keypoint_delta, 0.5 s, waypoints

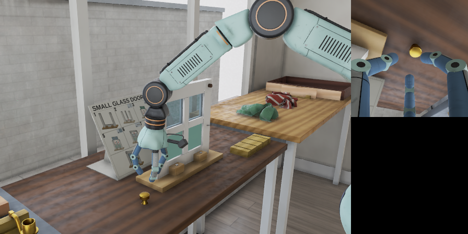R -73 427 859, -11 99 2, -70 -6 -71, 44, tips 0 -30 146, 26 15 147, -26 15 147. Base. Camera 525, 0 28 96, 100 -1 0

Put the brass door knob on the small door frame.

R470543492522498499530506492t500500500i500501500m500500500 B501500500
